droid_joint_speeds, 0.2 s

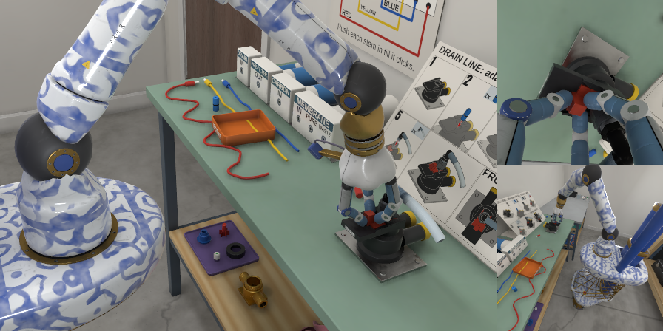R joints -3 30 -40 104 39 45 -56, 524 -209 95, 26 0 -97, 97 0 26, 14, tips 0 -18 146, 11 7 146, -11 7 147. Torso joints 463. Base. Camera -20 -788 674, 39 74 -54, 89 -45 3

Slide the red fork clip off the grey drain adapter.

[-0.01, -0.13, -0.01, 0.21, -0.03, -0.09, -0.07, 1.00, 0.000, 0.000, 0.000, 0.000, 0.000, 0.000, 0.000, 0.000, 0.000, 0.000, 0.000, 0.000, 0.00]
